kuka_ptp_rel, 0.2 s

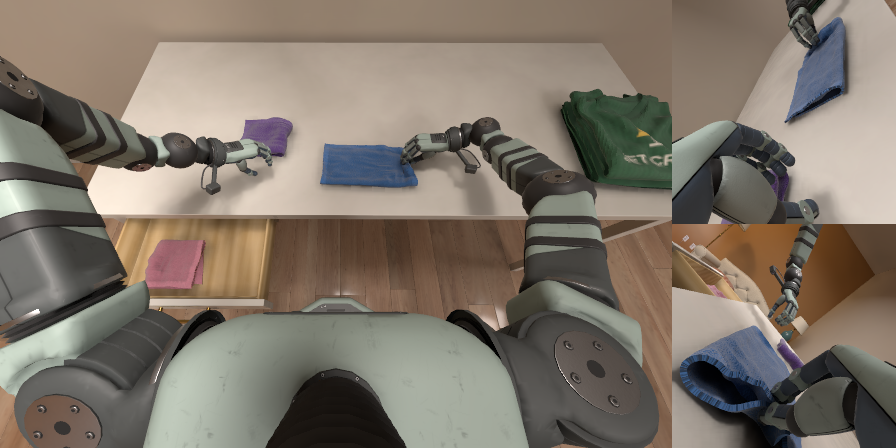R joints 77 36 60 41 -24 -78 -96, 567 -206 828, 0 53 -85, 0 85 53, 1, tips 13 31 106, 18 44 106, 7 45 107, -11 38 102. L joints 124 24 -10 100 -46 -7 -69, 522 202 860, 14 -21 -97, -55 79 -25, 34, tips 13 -16 104, 17 -63 105, 4 -63 105, -10 -63 102. Torso joints 688. Base. Head 0 66. Camera 115 -1 1397, 40 0 -91, 0 -100 0

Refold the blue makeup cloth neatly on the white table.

R: PTP_REL {A1 -0.77, A2 -0.21, A3 0.95, A4 -0.82, A5 0.05, A6 -0.45, A7 -0.43}
R: GRIP(0.0)
L: PTP_REL {A1 -0.04, A2 -0.01, A3 0.03, A4 -0.07, A5 0.02, A6 -0.02, A7 0.05}
L: GRIP(34.3)
